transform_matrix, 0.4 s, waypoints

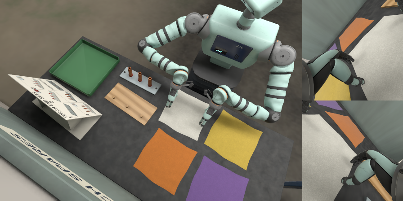R 410 -167 44, 0 0 -100, 100 -3 0, 50, tips 13 8 104, 18 70 105, 3 70 105. L 416 46 44, 0 0 -100, -100 2 0, 58, tips 13 -5 105, 18 -75 106, 4 -76 105. Base. Camera 874 -79 1028, -38 -19 -91, -47 88 2
right matrix: 0.025 1.000 -0.002 0.410 1.000 -0.025 -0.001 -0.167 -0.001 -0.002 -1.000 0.044; gripper: 0.050; thumb: 0.013 0.008 0.104; index: 0.018 0.070 0.105; middle: 0.003 0.070 0.105
left matrix: -0.022 -1.000 -0.002 0.416 -1.000 0.022 -0.002 0.046 0.002 0.002 -1.000 0.044; gripper: 0.058; thumb: 0.013 -0.005 0.105; index: 0.018 -0.075 0.106; middle: 0.004 -0.076 0.105
base: 0.000 0.000 0.000

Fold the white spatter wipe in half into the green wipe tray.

right matrix: 0.025 1.000 -0.003 0.410 1.000 -0.025 0.000 -0.167 0.000 -0.003 -1.000 0.032; middle: 0.003 0.071 0.105
left matrix: -0.019 -1.000 0.012 0.416 -1.000 0.019 0.001 0.046 -0.001 -0.012 -1.000 0.032; gripper: 0.045; thumb: 0.013 -0.008 0.105; index: 0.018 -0.071 0.105; middle: 0.004 -0.071 0.105
